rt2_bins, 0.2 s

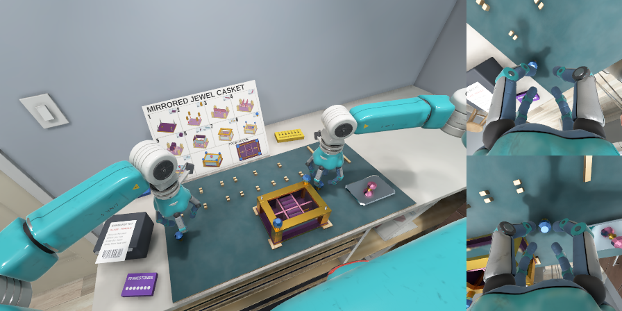R 434 -184 67, -1 1 -100, -87 -50 1, 40, tips 0 -27 123, 27 0 123, 0 27 123, -27 0 123. L 426 263 123, 1 0 -100, 4 -100 0, 39, tips 0 27 123, 26 0 124, 0 -26 123, -26 0 123. Base. Camera 93 191 611, 71 -19 -68, -33 -94 -9

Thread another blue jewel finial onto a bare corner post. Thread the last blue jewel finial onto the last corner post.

0 128 128 128 128 128 128 173 128 128 128 128 128 128 128 128 128 128 128 128 136 147 104 128 128 189 175 128 128 128 128 128 128 128 128 128 128 128 128 128 128 128
